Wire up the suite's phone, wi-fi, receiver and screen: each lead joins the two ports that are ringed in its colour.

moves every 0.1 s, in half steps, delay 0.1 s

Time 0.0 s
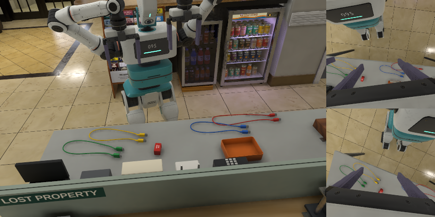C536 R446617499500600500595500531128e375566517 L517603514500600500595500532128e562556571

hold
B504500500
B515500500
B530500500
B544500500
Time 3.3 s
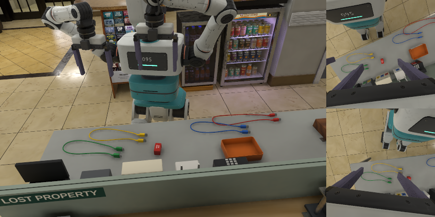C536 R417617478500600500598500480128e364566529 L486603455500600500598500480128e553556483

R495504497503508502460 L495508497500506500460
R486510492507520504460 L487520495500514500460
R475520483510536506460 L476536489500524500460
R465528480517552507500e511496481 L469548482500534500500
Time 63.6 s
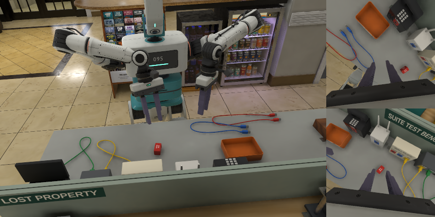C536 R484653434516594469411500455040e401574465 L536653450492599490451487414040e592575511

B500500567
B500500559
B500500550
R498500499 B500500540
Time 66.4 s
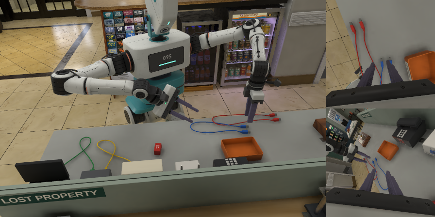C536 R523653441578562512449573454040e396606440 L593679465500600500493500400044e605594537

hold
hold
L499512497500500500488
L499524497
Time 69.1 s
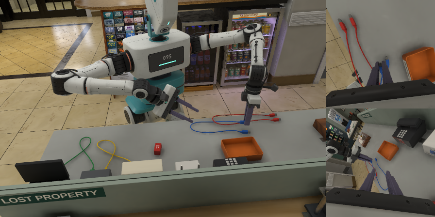C536 R524653441578562512449573454040e398605440 L587681460496599489483488402011e608599540

R575514506e577478475 L434464437447544528500e524532546
R593518507e596476472 L433468436450546531500e521548532
R599522508e605482477 L435470440453546533500e515558513
R590528508e597490484 L448474450463538529500e508554502
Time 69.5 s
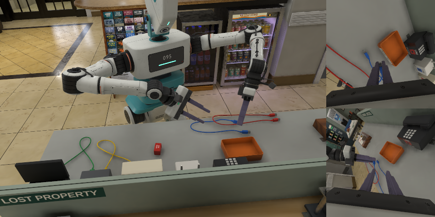C536 R538656442578562512449573454040e412602435 L575673448472589463462454420011e611605546

R572528507 L465482464474526522500
R550524505 L480490479485514514500
R529518502
R513510501
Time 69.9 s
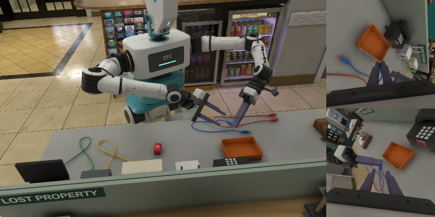C536 R555662444578562512449573454040e431601433 L567669440449573454457432440011e612614545

R504504500
hold
hold
hold
R512506500
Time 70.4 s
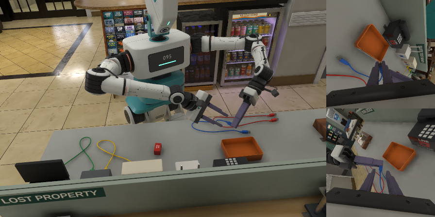C536 R556663444578562512449573454040e431601432 L567669440449573454457432440011e612614545

R522514501501498503500
R530524501501498505500
R531526502
R526520503
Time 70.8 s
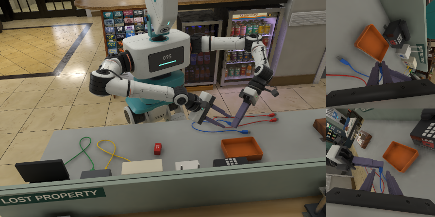C536 R560666444576563513448572454040e436603432 L567669440450573454457432440011e612614545

R519514504500498500500
R509508500
R502504501500500500500
hold
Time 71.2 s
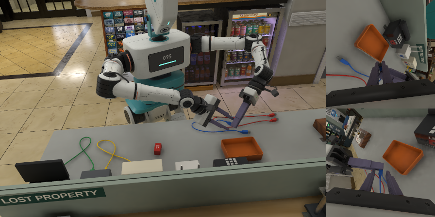C536 R564669445576564514448572453040e441606432 L567669440450573454457432440011e612614545

R500498500500500500460
hold
hold
R500500500
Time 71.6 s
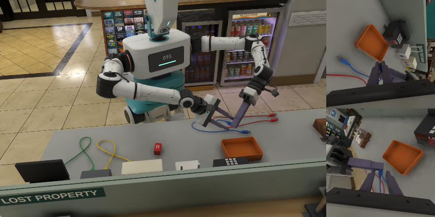C536 R564669445576564514448572453038e441606432 L567669440449573454457432440011e612614545

hold
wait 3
L500500500500500500517
hold
hold
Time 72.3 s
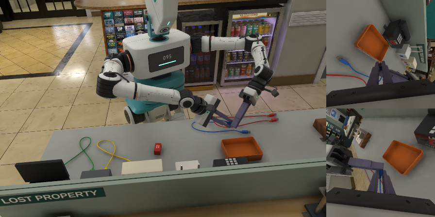C536 R564669445576564514448572453014e441606432 L567669440449573454457432440011e612614545

hold
hold
hold
L501496503
L506490506
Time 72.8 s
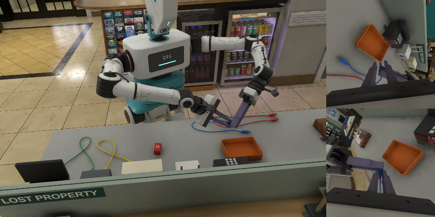C536 R564669445576564513448572453014e441606432 L567669440449573454457432440028e612614545

L513484510
L520480514501500498500
R493502496496504502500 L521486512505500496500
R479502488493508505500 L519496506506500494500
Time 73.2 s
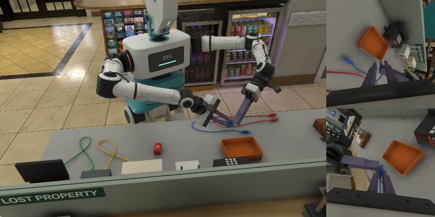C536 R564669444576564513448572453014e441606432 L570666442450574454456433440028e613613547

R458504476486516513500 L513506501506500494500
R433508460481526521500e493400533 L507512495505500496500
R414510449475534527500e483420530 L503514495505500496500
R401512439472540533500
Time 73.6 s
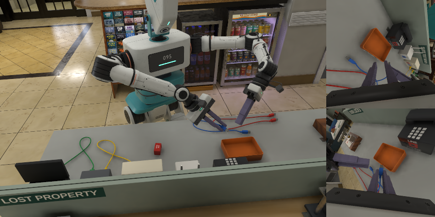C536 R551671437567574490431556455014e439587438 L573668442453578458454438437028e612612545

R396508432471544534500
R392508431472544537500e498476512
R393512434474542541500
R393514434479540541500e519496504
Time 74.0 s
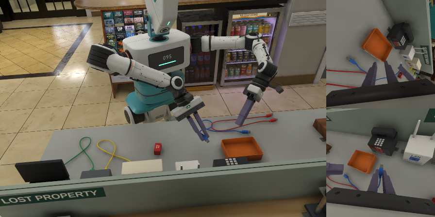C536 R531672424542582460410531469014e437582440 L572668442454578458454438437028e612612545

R404518438484536539500e523506499
R423530445488528533500e525526489
R449542457492520523500e522540482
R474546469496510511500
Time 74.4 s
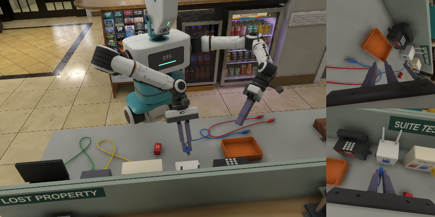C536 R512677411509583445401504490014e441583440 L572668442454578458454438437028e612612545

R490538478499504506500
R498524487e503524490
R501512494e496520491
hold
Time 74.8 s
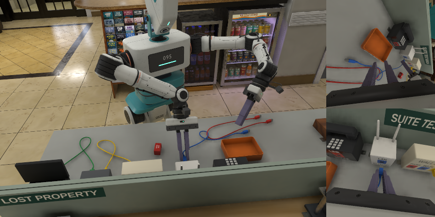C536 R510685407504583444400500493014e443591437 L572668442454578458454438437028e612612545

hold
hold
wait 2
R500500496
R501500489
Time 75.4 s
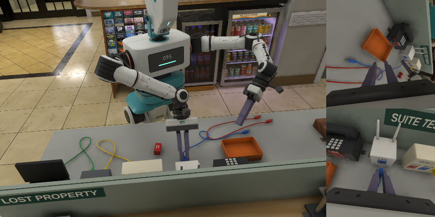C536 R510684407504583444400500493014e443591437 L572668442454578458454438437028e612612545

R502500485
R502500485
R502500480
R502500476
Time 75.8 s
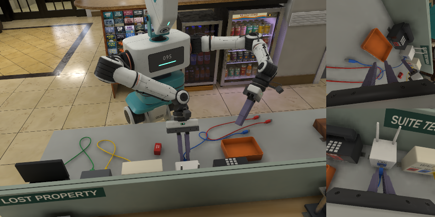C536 R510684404504583444400500493014e443592436 L572668442454578458454438437028e612612545

R502498471498500499500
R503500467e492514493
R503500463e489520491
R502500460494500499500e491520492
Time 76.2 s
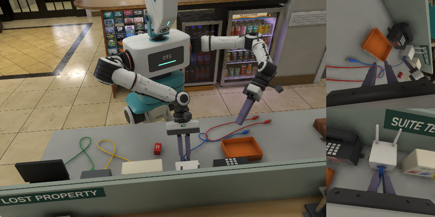C536 R511684401504583445400500493014e442593436 L572667442454578458454438437028e612612545

R502500464
hold
R501500473
R500500484
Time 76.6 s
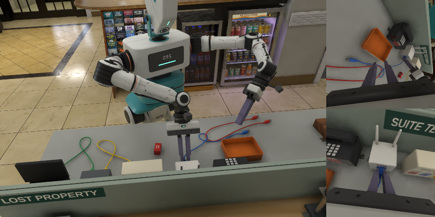C536 R511684401504584445400500493014e441595435 L572667442454578458454438437028e612612545

R500500496497500498500
R498500503
R500500504
hold
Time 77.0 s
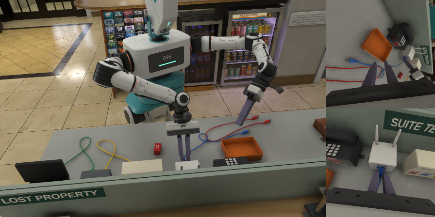C536 R511685401504583444400500493014e441595435 L573668442454578458454438437028e612612545

hold
R500498504500498500514
hold
hold
hold
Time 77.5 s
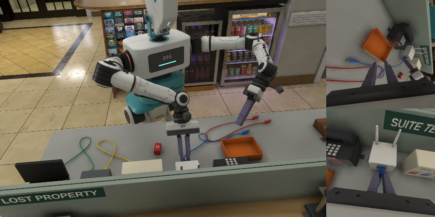C536 R511685401505583444400500492014e440595435 L572668442454578458454438437028e612612545

hold
hold
R498498503 L503502502501494498516
R499492511 L509502505505486496500e501482507
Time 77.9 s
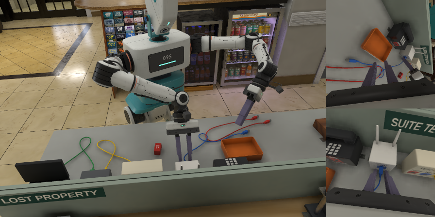C536 R510684401505583444400500492028e440595435 L573668442454578458454438436028e612612545

R499478522501500498500 L515504511512474491500e498466508
R502466538504498498500 L524508518521460484500
R504454553509494489511 L532510525529448482500
R510442568516488477500 L537508528533440482500
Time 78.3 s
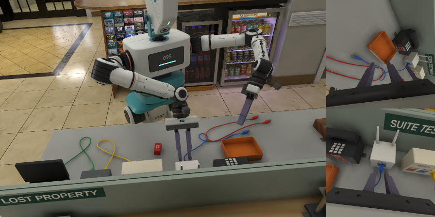C536 R510680406506583445400502491028e439592436 L576669444467584457463447424044e612606546

R515436575526480466500 L538510526537436484500e473446462
R521432581535470458500 L536514525539436488500e469454450
R523432580536466456500 L535518524541438493500e467468444
R522438575533468462500 L530522524539440497500
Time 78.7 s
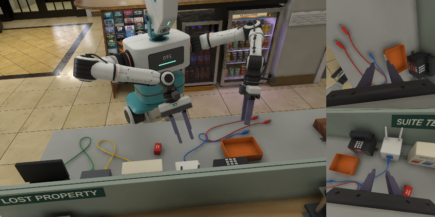C536 R514665424538586467408532478039e413592438 L585672451496597476505477403044e605594537

R521448560528476472500 L528526520532450500500
R516462544516486484500 L524528518524462502500
R510474531508492493500 L519522515515476502500
R505484519 L511514509509490500500
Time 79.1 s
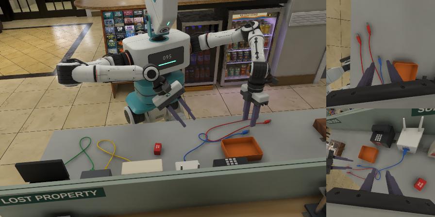C536 R518654436556582487419551471039e405595439 L590677455500600498538498407044e601595529

R502494508501500498500 L505508503
L502504501500500500500
hold
hold
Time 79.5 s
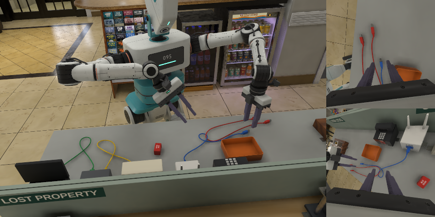C536 R518653438557581488420552471039e405595440 L591679456500600500540500408044e601596528

hold
R500500500 L500512500500500500488
L500524500
L499540502e500510496
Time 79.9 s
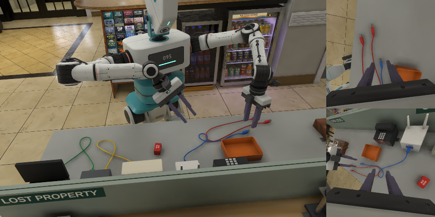C536 R518653438557581488420552471039e405595439 L591680456500600500540500408044e602596528

L499548502
L500544500
L502536501
L502524501
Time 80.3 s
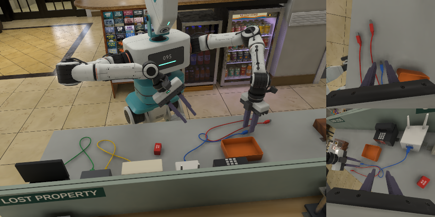C536 R518653438557581488420552471039e405595440 L591690456500600501540501408032e602601527

L500514500
L500506500
hold
hold
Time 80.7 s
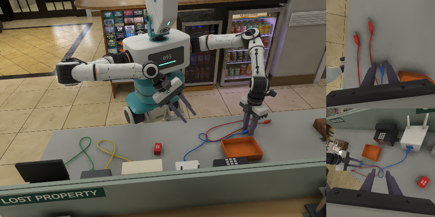C536 R518653438557581488420552471039e405595440 L591692456500600500540500408032e602602526

L500500500500500500468
hold
hold
hold
hold
